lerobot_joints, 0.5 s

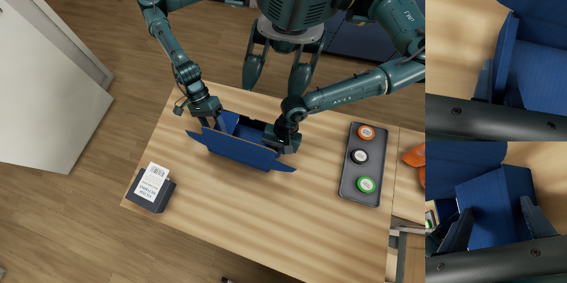R joints 95 50 -97 98 91 -43 -119, 577 -138 944, 48 51 -72, -5 -80 -60, 63. L joints 104 20 -114 86 78 -61 -112, 592 69 885, 46 -2 -89, -6 -100 -1, 10. Torso joints 317. Base. Camera 795 -3 1583, -27 -20 -94, -32 94 -11
{"right_j1.pos": 95.2, "right_j2.pos": 49.9, "right_j3.pos": -96.7, "right_j4.pos": 98.5, "right_j5.pos": 91.3, "right_j6.pos": -42.7, "right_j7.pos": -118.6, "right_grip.pos": 57, "left_j1.pos": 103.6, "left_j2.pos": 19.6, "left_j3.pos": -113.5, "left_j4.pos": 85.6, "left_j5.pos": 78.3, "left_j6.pos": -60.7, "left_j7.pos": -111.5, "left_grip.pos": 9, "t1.pos": 316.5, "forward.pos": 0.0, "left.pos": 0.0, "turn_left.pos": 0.0}

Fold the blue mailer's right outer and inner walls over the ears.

{"right_j1.pos": 104.3, "right_j2.pos": 30.9, "right_j3.pos": -108.2, "right_j4.pos": 93.3, "right_j5.pos": 76.8, "right_j6.pos": -66.1, "right_j7.pos": -109.4, "right_grip.pos": 42, "left_j1.pos": 103.2, "left_j2.pos": 19.4, "left_j3.pos": -113.8, "left_j4.pos": 85.9, "left_j5.pos": 77.2, "left_j6.pos": -59.7, "left_j7.pos": -111.0, "left_grip.pos": 8, "t1.pos": 315.7, "forward.pos": 0.0, "left.pos": 0.1, "turn_left.pos": 0.0}
